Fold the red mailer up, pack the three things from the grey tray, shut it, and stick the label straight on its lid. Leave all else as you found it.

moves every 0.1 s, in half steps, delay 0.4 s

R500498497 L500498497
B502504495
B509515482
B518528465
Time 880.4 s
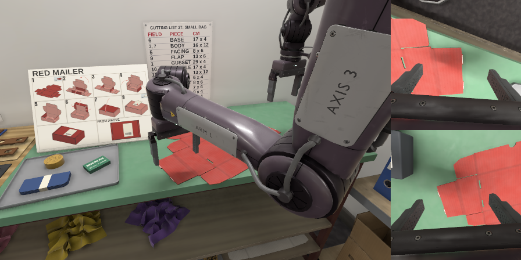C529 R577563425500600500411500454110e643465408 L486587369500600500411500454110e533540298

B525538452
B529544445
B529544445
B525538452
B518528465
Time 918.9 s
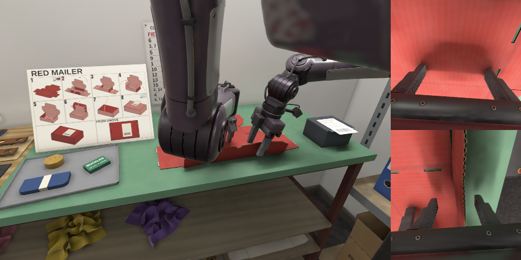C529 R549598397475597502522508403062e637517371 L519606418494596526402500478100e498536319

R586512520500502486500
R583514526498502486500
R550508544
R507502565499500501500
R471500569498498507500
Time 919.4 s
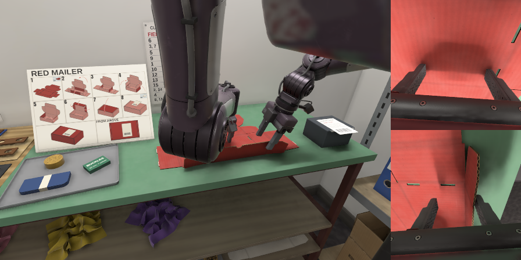C529 R563596403474596510523516404062e650509369 L519606418494596526402500478100e498536319

R450498558500498508500
R434498538500500508500
R425498519498500510500
R424498495498498510500
R428500474500498508500
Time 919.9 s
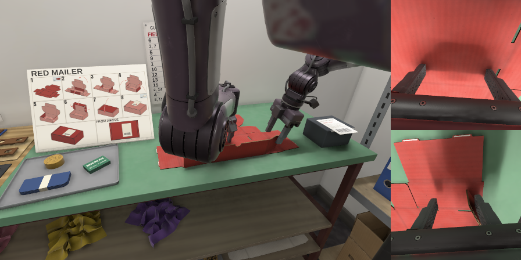C529 R569598418475596508523514404062e644509374 L519606418494596526402500478100e498536319

R442500459500500508500
R457498449498500507500
R476500443498500504500
R491498445500500503500
R502476468
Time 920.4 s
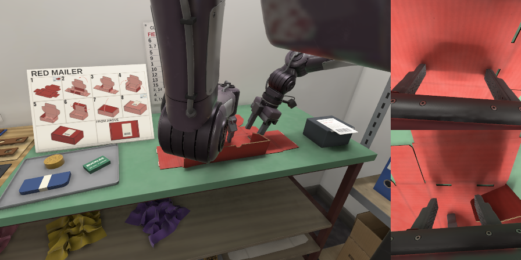C529 R550598418467594506523515404062e635514376 L519606418494596526402500478100e498536319

R507444502
R511440520496510498500
R519460523492524497500
R524474522490532496500
R524478522490534496500
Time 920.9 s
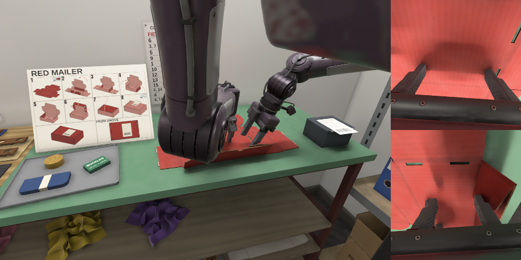C529 R546594407464593506523515404062e639514373 L519606418494596526402500478100e498536319

R521482525490534496500e501484516
R519488529490532496500e497484520
R516494534490532496500e490492515
R513500534490534496500
R512500536490534496500
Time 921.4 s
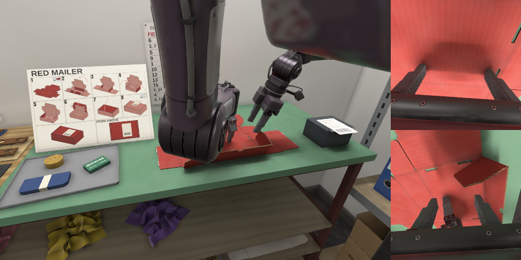C529 R552584413468594508498507400062e640511376 L519606418494596526402500478100e498536319

R509502536490534496500
R510504537493534496500
R510504537493534496500
R510506537490532496500
R509508536490532496500
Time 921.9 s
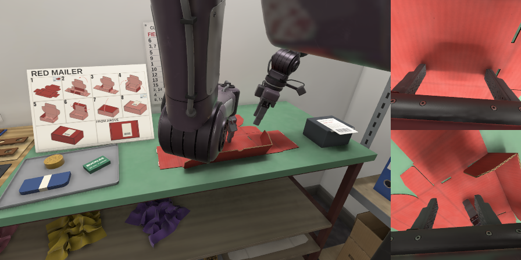C529 R556583423474596508467499406062e636510379 L519606418494596526402500478100e498536319

R509510533490534496500
R508514528490534496500
R505518528492534497500
R505522526492534497500
R504524524490532496500
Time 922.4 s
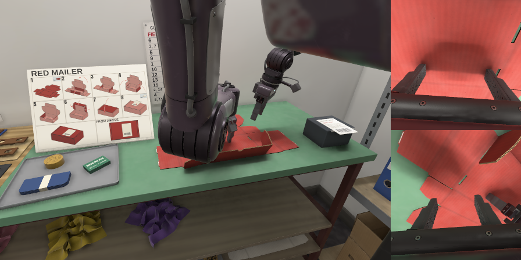C529 R559585433480598506439493421062e629510383 L519606418494596526402500478100e498536319

R502526523492532494500
R501530521492534494500
R502534520492534497500
R502532520492534497500
R502534517490532496500
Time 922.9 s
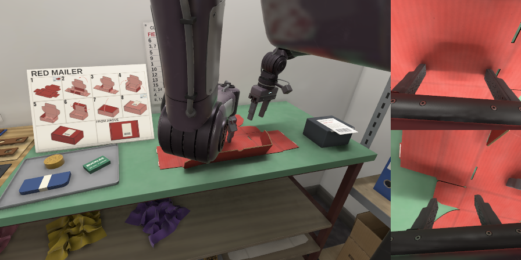C529 R561591441486599502417489446062e619509386 L519606418494596526402500478100e498536318

R500522511494522497500
R500508503499510499500
hold
hold
hold
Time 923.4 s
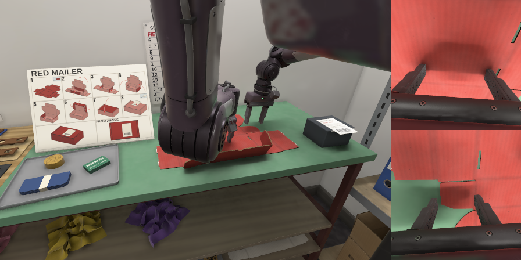C529 R561600446489599498404489473062e609508389 L519606418494596526402500478100e498536318

hold
hold
R499498496
hold
hold
R499516499 L496524490
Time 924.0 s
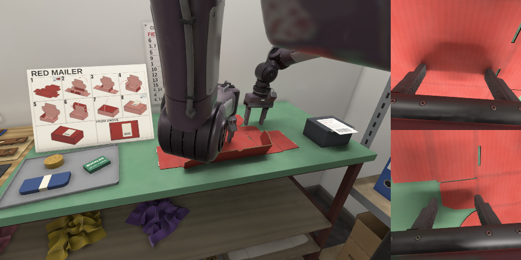C529 R562601447490599498403489477062e607508389 L519606418494596526402500478100e498536318

R499530499 L495528489
R499526499
R497516500
R489508497
R482502495
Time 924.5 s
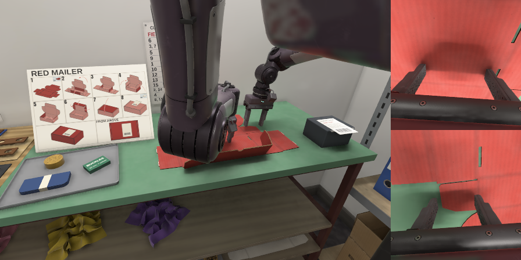C529 R561604446490599497403489477062e606508389 L519606418494596527402500478100e498536318

R478502494
R479500495
R480498494
hold
R483494494
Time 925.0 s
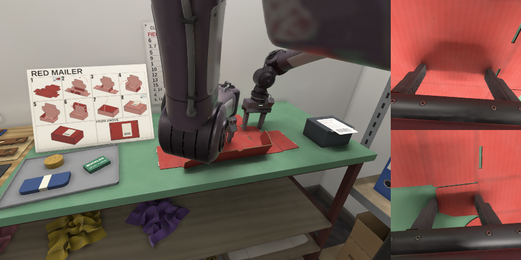C529 R560606446491600498403491477064e603508389 L519606418494596527402500478100e498536318

R482490495
R480488494
R480484494
R480480494
R479476492
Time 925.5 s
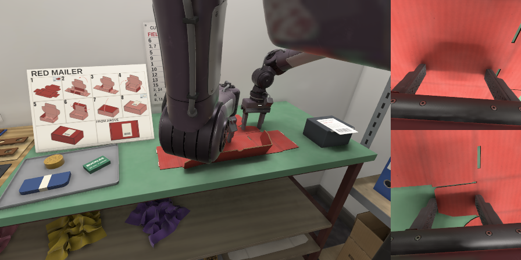C529 R560605446491600498403491477064e602508389 L519606418494596526403500478099e498536318

R475474491
R472472491
R468470489
R462470489
R458472488497498508500
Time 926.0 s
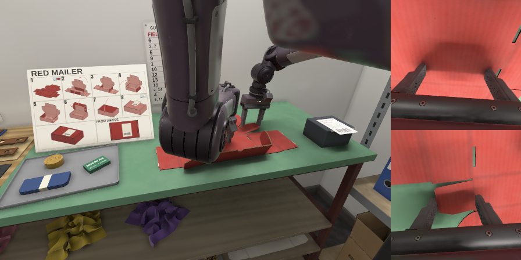C529 R558600446492600498403492477065e605508389 L518606418494596526403500477099e498536318

R454476486497498511500
R448480486498500513500
R444484484501500516500
R440496483502500514500
R440506483502502514500
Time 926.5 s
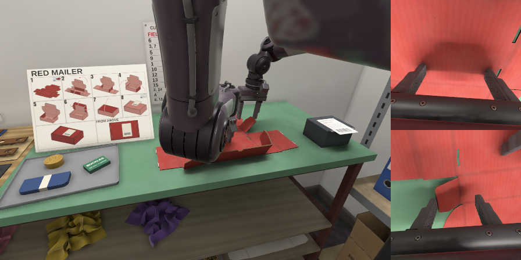C529 R551591444489599498403489477063e604507390 L518606418494596526403500477099e498536318

R438520484504502516500
R445536486504502516500
R462558489504502516500
R476568492504502516500
R492548497503502511500
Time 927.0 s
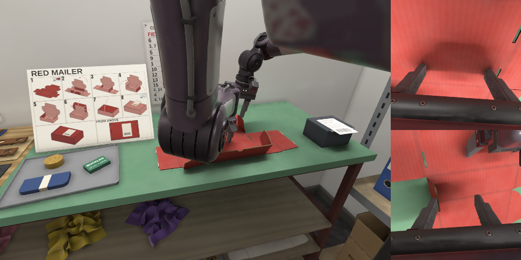C529 R535589440478598500405479477061e601510387 L518606418494596526403500477099e498536319

hold
R500502500501500501500
hold
hold
R506466494504500493500 L496492498499498499463
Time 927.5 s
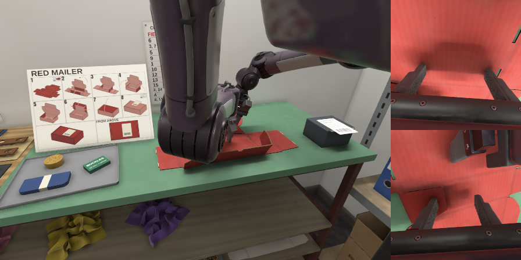C529 R530601439468595503407469478062e600514383 L518606418494596526403500477099e498536318

R515438483512500486500 L489462505
R528452457519502479500 L458450526492498494500
R540490426520502475500 L423466535485500490500
R535530415518500472500 L404484533481502485500
R522556418512500472500 L398498526478500485500
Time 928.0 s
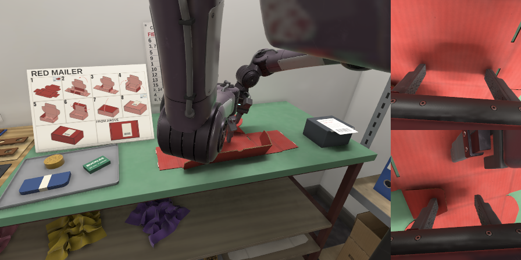C529 R531595438473596507406475477062e606516382 L517602419494597525403500476098e497536318

R508554454506500483500 L398510517479500484500
R502544484 L404516509482502487500
R503532497 L442510503489500491500
R506522494500500500500 L479502498
R507518490
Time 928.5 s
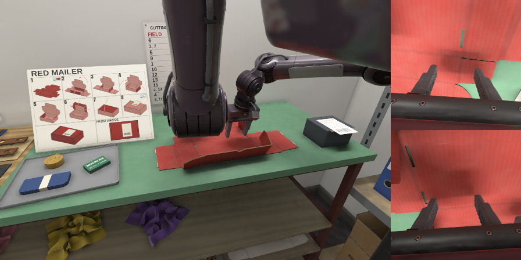C529 R538602420494598520403499476062e613523373 L492599427507599508403508476062e498532333

R509522489
hold
hold
hold
hold
